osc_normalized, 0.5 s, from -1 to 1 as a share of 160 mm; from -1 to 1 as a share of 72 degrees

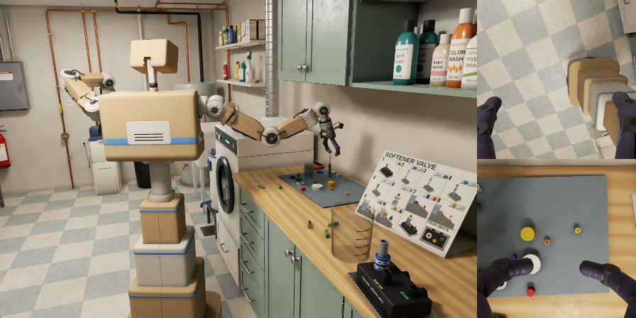R 92 -839 200, 8 -28 -96, -96 -29 1, 48, tips 0 -32 130, 0 32 131. L 366 368 276, 0 0 -100, 0 -100 0, 126, tips 0 75 146, 0 -74 147. Base. Camera -1619 -476 642, 96 6 -26, 5 -100 -2

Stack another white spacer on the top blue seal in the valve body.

[-0.002, 0.005, 0.004, 0.000, 0.000, 0.000, 0.24, 0.000, 0.000, 0.000, 0.000, 0.000, 0.000, -0.003, 0.006, -0.001, 0.000, 0.000, 0.000, -1.00, 0.000, 0.000, 0.000, 0.000, 0.000, 0.000, 0.082, 0.179, 0.069]
